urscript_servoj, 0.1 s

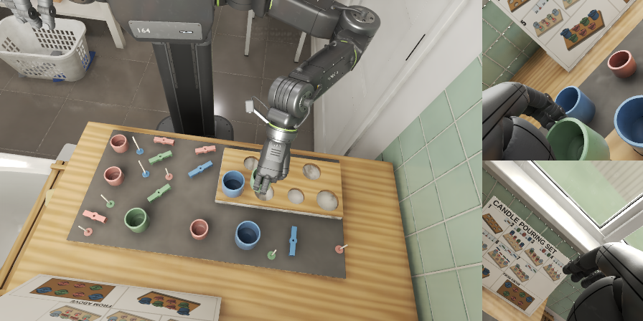R joints 162 5 -125 71 123 -81 62, 491 -24 508, 10 -6 -99, 97 -23 11, 81, tips 13 -10 103, 18 89 104, 3 90 105, -11 90 102, -24 88 86. L joints 84 64 -81 110 69 -62 34, 547 251 133, 0 0 -100, -96 27 -1, 43, tips 13 -11 105, 20 -67 105, 4 -67 105, -8 -35 48, -18 -34 44. Torso joints 704. Base. Camera 822 157 713, -48 7 -87, 3 100 6
servoj([2.8206, 0.0850, -2.1901, 1.2459, 2.1462, -1.4177, 1.0734]) # right
rq_move(0) # right
set_thumb([0.013, -0.010, 0.103]) # right
set_index([0.018, 0.089, 0.104]) # right
set_middle([0.003, 0.090, 0.105]) # right
set_ring([-0.011, 0.090, 0.102]) # right
set_little([-0.024, 0.088, 0.086]) # right
servoj([1.4609, 1.1227, -1.4186, 1.9182, 1.1975, -1.0751, 0.5931]) # left
rq_move(118) # left
set_thumb([0.013, -0.011, 0.105]) # left
set_index([0.020, -0.067, 0.105]) # left
set_middle([0.004, -0.067, 0.105]) # left
set_ring([-0.008, -0.035, 0.048]) # left
set_little([-0.018, -0.034, 0.044]) # left
set_torso([0.704])
set_base([0.000, 0.000, 0.0000])

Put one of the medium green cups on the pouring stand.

servoj([2.8203, 0.0863, -2.1909, 1.2470, 2.1453, -1.4167, 1.0731]) # right
servoj([1.3722, 1.1593, -1.4476, 1.9048, 1.1331, -0.9753, 0.5860]) # left
rq_move(165) # left
set_thumb([0.016, -0.045, 0.095]) # left
set_index([0.018, -0.050, 0.102]) # left
set_middle([0.005, -0.049, 0.100]) # left
set_ring([-0.008, -0.034, 0.048]) # left
set_little([-0.017, -0.033, 0.044]) # left
set_base([0.000, 0.000, 0.0003])
